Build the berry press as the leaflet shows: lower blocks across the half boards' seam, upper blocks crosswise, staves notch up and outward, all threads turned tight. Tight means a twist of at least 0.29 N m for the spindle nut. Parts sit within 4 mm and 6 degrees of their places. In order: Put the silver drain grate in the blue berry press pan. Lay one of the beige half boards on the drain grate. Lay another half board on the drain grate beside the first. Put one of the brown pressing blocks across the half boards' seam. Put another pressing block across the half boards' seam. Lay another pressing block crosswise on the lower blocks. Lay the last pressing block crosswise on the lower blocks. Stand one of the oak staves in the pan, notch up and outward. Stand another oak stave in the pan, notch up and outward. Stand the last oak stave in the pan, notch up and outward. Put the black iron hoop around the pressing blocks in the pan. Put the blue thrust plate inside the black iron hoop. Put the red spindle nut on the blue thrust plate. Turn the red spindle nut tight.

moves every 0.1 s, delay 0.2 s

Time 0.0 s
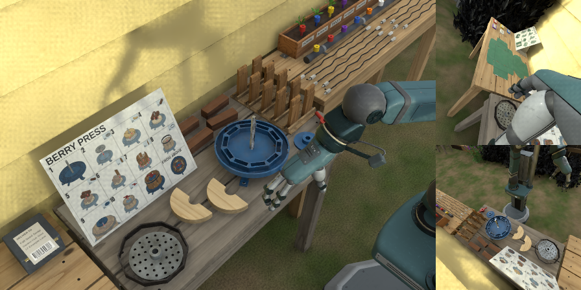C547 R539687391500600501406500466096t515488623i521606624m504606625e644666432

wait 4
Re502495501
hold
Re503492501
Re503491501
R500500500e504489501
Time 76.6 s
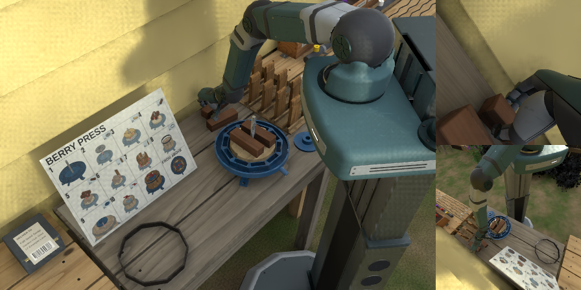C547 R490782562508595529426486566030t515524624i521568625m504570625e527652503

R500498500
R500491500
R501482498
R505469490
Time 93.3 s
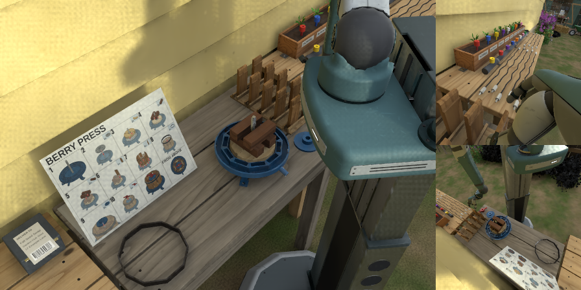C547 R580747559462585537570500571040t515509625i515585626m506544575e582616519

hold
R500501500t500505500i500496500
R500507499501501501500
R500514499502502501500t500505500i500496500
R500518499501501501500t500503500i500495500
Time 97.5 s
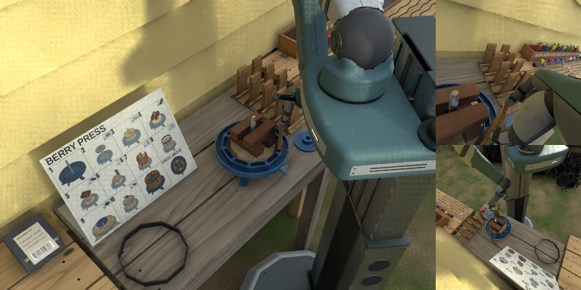C547 R548737504473596504517501598026t515518624i515573625m506544565e552611518

R500500500
hold
hold
R502500501
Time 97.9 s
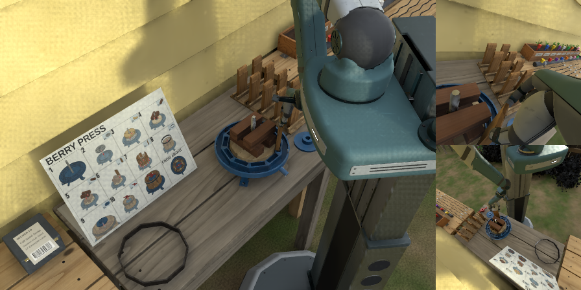C547 R548737504472596504517501598026t515518624i515573625m506545565e552612518

R503500501500501500500
R502500501
hold
R500502500
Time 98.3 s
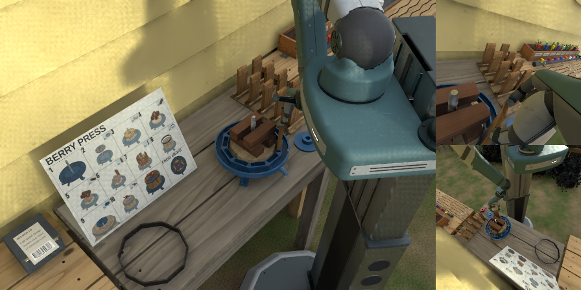C547 R548737505472596504518501598026t515518624i515573625m506545565e553612518

R500505500
R500506500
R500506500
R500505499
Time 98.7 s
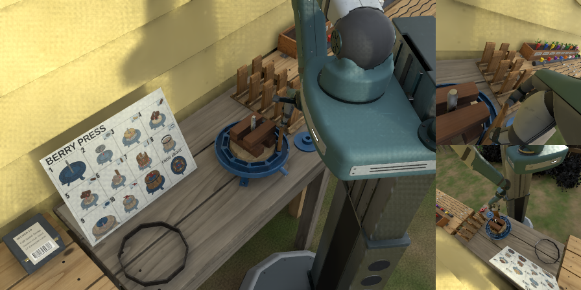C547 R548739505472596504518501598026t515518624i515573625m506545565e553614519

R500503499
R500503499500499500500
R500504499501499499500
R499505499
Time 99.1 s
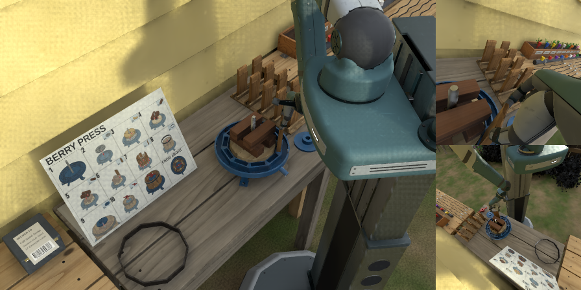C547 R548741504472596504518501598026t515518624i515573625m506545565e553616519

R499505499501499500500
R499504499
R500503499501499499500
hold
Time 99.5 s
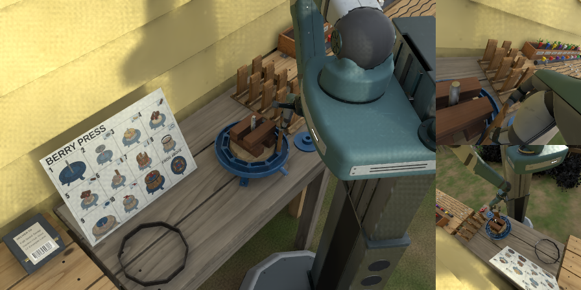C547 R548743504473596505517499599026t515518624i515573625m506545565e552619519

R500501500500500500500
hold
hold
Rt500505499i500495499m500500499
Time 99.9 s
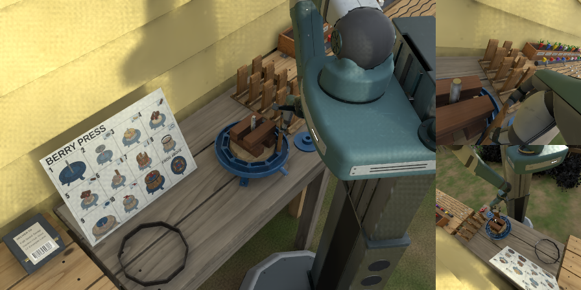C547 R548744504473596505516499599027t515517624i515573625m506545565e552619519

Rt500502500i500498500m500500499
Rt500499500i500501500m500500501
Rt500497500i500503500m500500501
Rt500495500i500505500
Rt500491500i500510500m500499504
Rt500494500m500499505
Ri500505500m500500506
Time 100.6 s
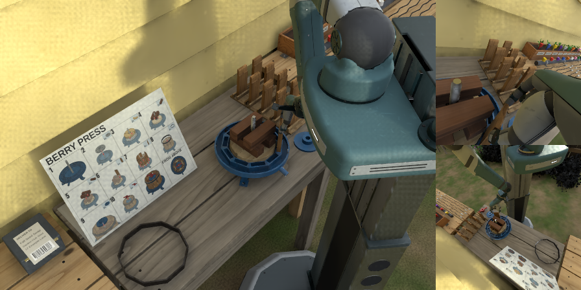C547 R548744504473596505516499599038t515510624i515582626m506544568e552619519

Rm500500505
hold
R500499499
R499491496500499500500
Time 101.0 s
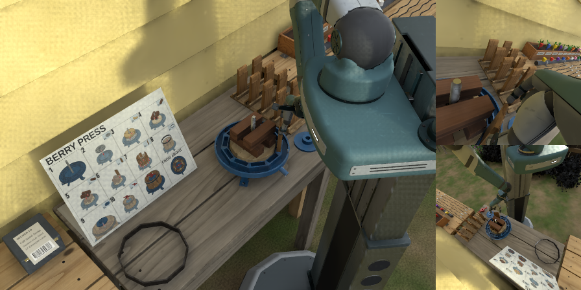C547 R548744504473596505516499599041t515508624i515585626m506544573e552619519

R500483494500500500500
R504481501501504502500
R509485513502510505500
R518493532504518509500
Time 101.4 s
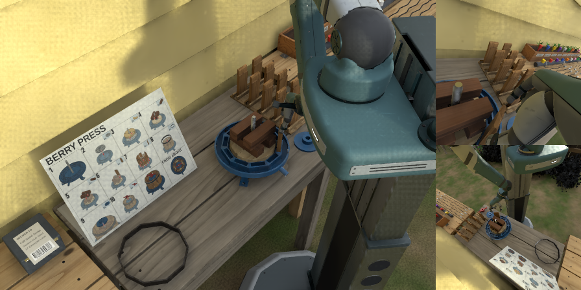C547 R548738503472596506518499598041t515508624i515585626m506544574e553615519

R525502548505525513500
R527511557507526515500
R527519558509524516500
R524523554509521515500
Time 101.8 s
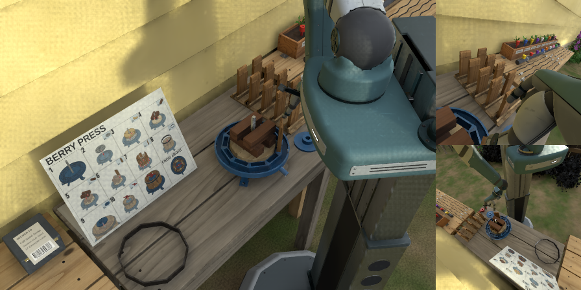C547 R556738521461589523547498588041t515508624i515585626m506544574e565613520

R521522547508517513500
R516516535507512509500
R511511522505508506500
R506506511
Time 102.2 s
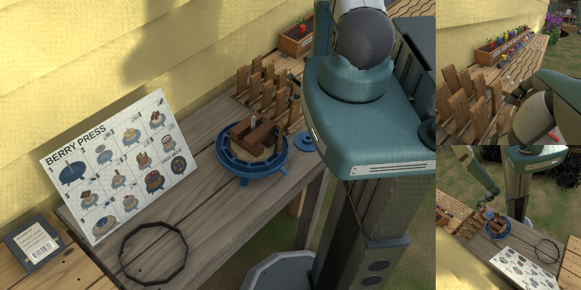C547 R564746542454577543568500573041t515508624i515585626m506544574e572623520

hold
hold
hold
R501507499t500505500i500496500
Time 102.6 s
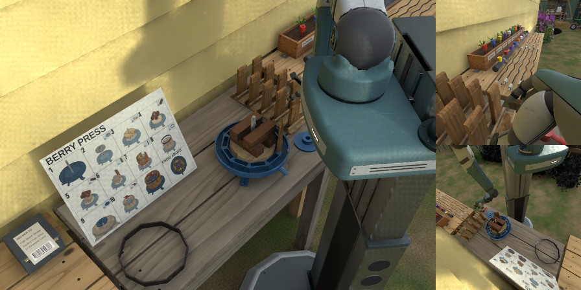C547 R565747545453575546570500571041t515508624i515585626m506544574e573625520

R501514499
R500518499t500505500i500496500
R500517500t500504500i500495500
R500511500t500503500i500495500
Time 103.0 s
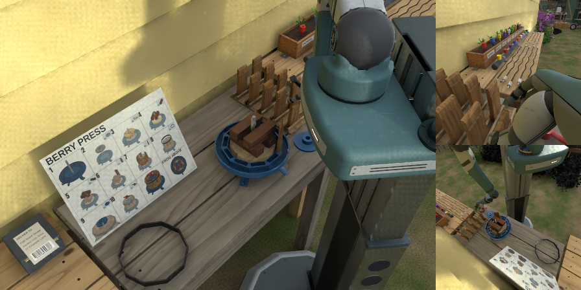C547 R566753544453575546570500571034t515513624i515580626m506544574e573629520

Rt500503500i500495500
Rt500504500i500494500
Rt500504500i500494500
Rt500499500i500498500
